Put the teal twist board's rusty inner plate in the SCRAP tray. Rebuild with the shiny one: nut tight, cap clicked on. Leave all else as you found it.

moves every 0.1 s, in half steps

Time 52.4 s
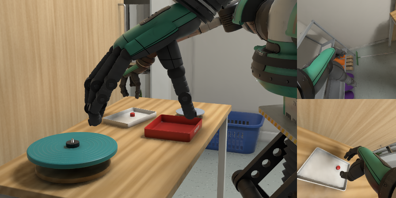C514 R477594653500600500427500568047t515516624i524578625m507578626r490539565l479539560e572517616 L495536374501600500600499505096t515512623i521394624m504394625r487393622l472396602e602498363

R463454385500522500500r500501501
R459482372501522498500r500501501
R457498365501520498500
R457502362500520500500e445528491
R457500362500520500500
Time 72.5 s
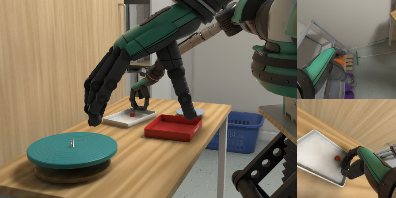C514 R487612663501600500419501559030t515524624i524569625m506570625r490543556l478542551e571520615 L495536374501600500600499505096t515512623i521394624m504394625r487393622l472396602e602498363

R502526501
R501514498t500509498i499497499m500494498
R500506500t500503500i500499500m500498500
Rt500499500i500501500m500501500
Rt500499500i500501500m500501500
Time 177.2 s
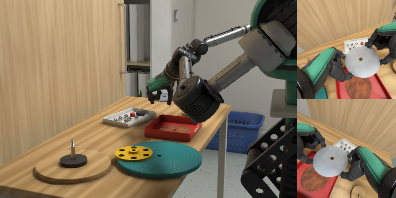C514 R514592637489594466405500531030t515515624i515578625m506543575r490540566l479539559e623523662 L507594610511593534595500470031t515485624i515422625m506456575r490460566l479461560e527564502

B501507507
Ri501497499 Lt505496499 B501505506
B501504504
B500502502
Rt504503500 Lt505497500 B500502501
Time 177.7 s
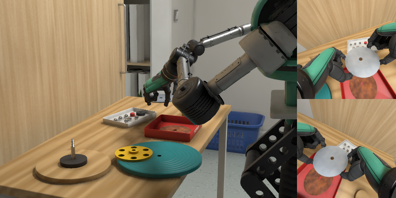C514 R511592633490594466404500529030t515516624i515578625m506543575r490540566l479539559e619523660 L505594607510593534596500472030t515484624i515421625m506456575r490460566l479461560e526564498

Ri500497500 B500502502
Rt504503501 B501503503
Ri501497501 B501504505
R498498493 B501506506
Rt505503500 Li501504501 B501508507
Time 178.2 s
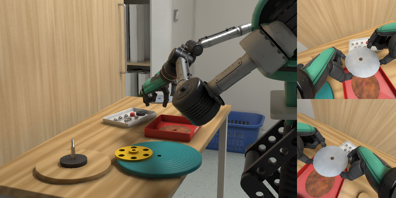C514 R509592630490594466404500528031t515516625i515579626m506543575r490540566l479539559e617523658 L503594604510593534596500473031t515485624i515421625m506456575r490460566l479461560e526564495

Lt505497501 B501509509
B501509510
B501510510
Li502504499 B501511510
Rt505503499 B502511511
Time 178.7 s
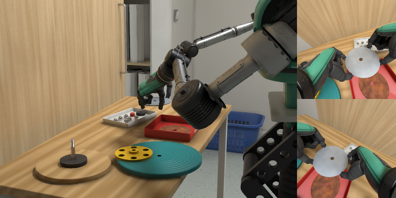C514 R504592623492594466403500524031t515515625i515579626m506543575r490540566l479539559e611523654 L499594596509593535597500476031t515485625i515422626m506456575r490460566l479461560e525564488

B502510511
Ri501496499 Lt505496499 B501510510
B501510509
Li501503499 B501508509
B501507507
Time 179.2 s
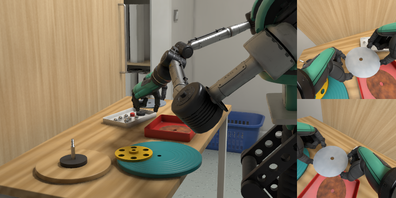C514 R499592614493594466402500521030t515515624i515578625m506543575r490540566l479539559e604523650 L495594587507593535598500480031t515485624i516422625m506456575r490460566l479461560e525564481

Rt505503500 Lt505496500i500503500 B501505506
B501504504
hold
Ri501498500 B500502501
Ri502498500 B500502501
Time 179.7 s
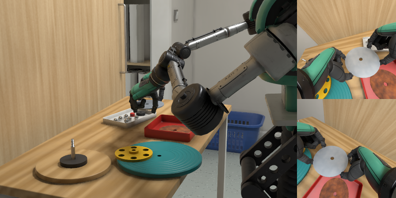C514 R497592612493594465402500520030t515515624i515578625m506543575r490540566l479539559e602523648 L493594585507593535598500481031t515485624i515422625m506456575r490460566l479461560e525564479

B500503503
Rt505503501i501497501 B501504505
Li501503500 B501506507
B501508507
Rt505502500 Lt504496500 B501509509
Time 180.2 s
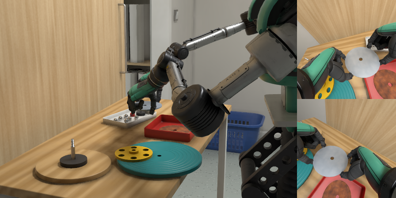C514 R494592608494594465402500518031t515515625i515579626m506543575r490540566l479539559e599523646 L491594580506593535599500483031t515485624i515422625m506456575r490460566l479461560e525564475

B501510510
Ri501496499 B501510511
B502511510
B502511510
B501511510
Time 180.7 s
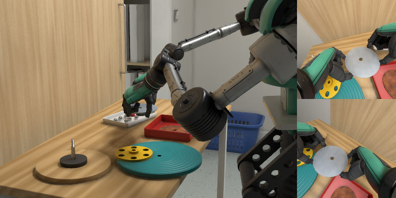C514 R490592599495594465401500515031t515515625i515578625m506543575r490540566l479539559e593523641 L487594571505593535599500486031t515485624i515422625m506456575r490460566l479461560e525564467

Rt505503499 B501510511
B501509510
B501508508
B501507506
Ri501498500 Lt505496501 B501505505
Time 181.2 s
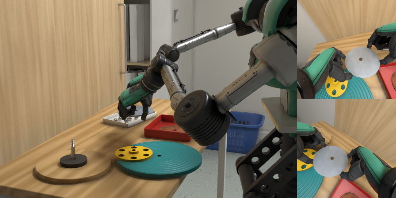C514 R486592591496594465401500511030t515515624i515578625m506543575r490540566l479539559e587523636 L485594564504593536599500489031t515485624i515422625m506456575r490460566l479461560e525564461

B501503504
hold
B500501501
Lt505496499 B500502502
B500504504
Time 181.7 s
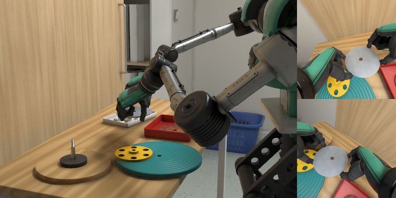C514 R485592589496594465401500510031t515515624i515578625m506543575r490540566l479539559e586523635 L484594562504593535600500490031t515484625i515421625m506456575r490460566l479461560e525564459

Rt504502500 B501505505
Rt504502501 B501506506
Lt505497500 B501508508
B501509509
B502510510
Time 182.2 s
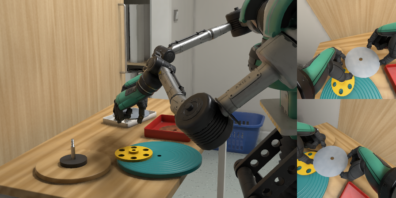C514 R482592583497594465400500508031t515515625i515578625m506543575r490540566l479539559e582523632 L482594555503593536600500493031t515485624i515421625m506456575r490460566l479461560e526564454

B502510510
Lt506497500 B501511511
B501511511
B501511511
B501510510
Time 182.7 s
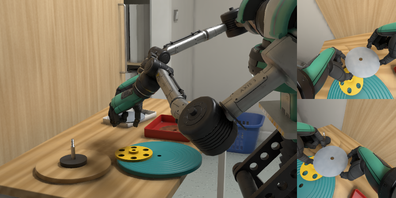C514 R478592573499594465400500504031t515515625i515578625m506543575r490540566l479539559e576523626 L479594546501593536600500497031t515485624i515422625m506456575r490460566l479461560e526564446

Li501504499 B501509509
Rt504503500i501497501 B502508508
B501506506
Rt505503499 B501505505
hold
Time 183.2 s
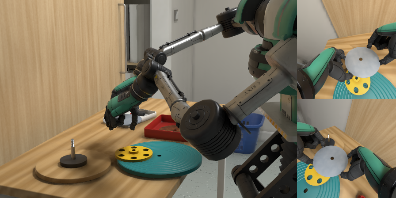C514 R475592566500594465400500502031t515515625i515579626m506543575r490540566l479539559e572523622 L477594539501593536600500499031t515485624i515422625m506456575r490460566l479461560e527564441

Ri501496499 Li501503500 B500502502
B501507507
Li501503501 B502518518
Lt504497500 B503526526
Lt504497499i501503500 B503524524
